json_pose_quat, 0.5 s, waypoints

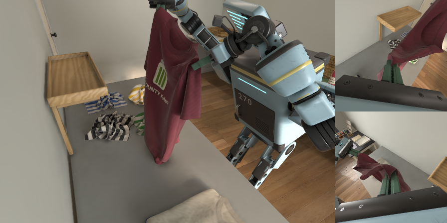R 515 -228 1473, 49 64 -59, 81 -59 3, 3. L 504 54 1368, 46 -65 -61, -82 -57 -2, 2. Base. Camera 870 584 1611, -36 -75 -56, -90 44 0
{"right": {"position": [0.515, -0.228, 1.473], "rotation": [0.194, -0.792, -0.412, -0.408], "gripper": 0.003}, "left": {"position": [0.504, 0.054, 1.368], "rotation": [0.197, 0.792, -0.420, 0.397], "gripper": 0.002}, "base": [0.000, 0.000, 0.000]}

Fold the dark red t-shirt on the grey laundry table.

{"right": {"position": [0.491, -0.237, 1.457], "rotation": [0.206, -0.772, -0.509, -0.320], "gripper": 0.001}, "left": {"position": [0.484, 0.092, 1.428], "rotation": [0.212, 0.767, -0.516, 0.319], "gripper": 0.000}}
